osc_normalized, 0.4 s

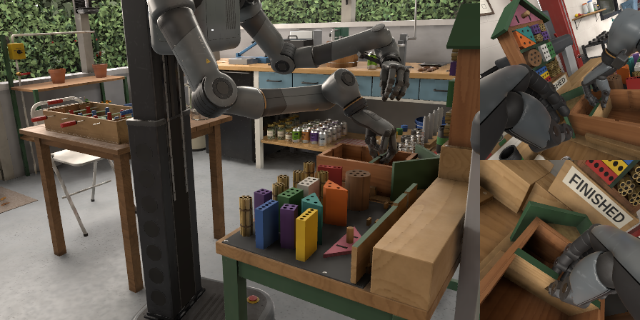R 582 -22 79, 4 3 -100, 97 -24 3, 4, tips 17 38 124, 24 58 124, 6 58 124, -13 40 59. L 570 204 211, -7 -53 -85, -52 74 -42, 10, tips 17 -34 123, 25 -60 124, 6 -60 125, -14 -60 121. Base. Camera 702 -1224 441, -38 88 -29, 92 39 -3

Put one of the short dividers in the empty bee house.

[0.000, 0.000, 0.000, 0.000, 0.000, 0.000, 0.78, -0.002, -0.059, 0.014, 0.001, 0.046, 0.007, 0.000, 0.046, 0.010, 0.002, -0.004, 0.003, 0.000, 0.000, 0.000, 0.000, 0.000, 0.000, 0.80, 0.000, 0.000, 0.000, 0.000, 0.000, 0.000, 0.000, 0.000, 0.000, 0.000, 0.000, 0.000, 0.000, 0.000, 0.000]
